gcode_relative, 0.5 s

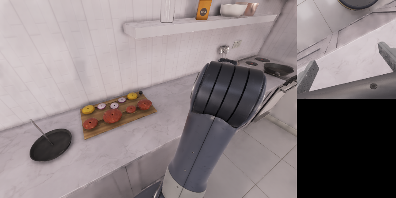R 280 -349 264, -1 7 -100, 18 98 7, 110. Base. Camera 16 113 701, 69 -36 -63, -46 -89 0

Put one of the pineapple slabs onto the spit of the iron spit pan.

G91 G1 X120.5 Y49.6 Z-44.1 A9.5 B4.6 C-29.4 S110.0
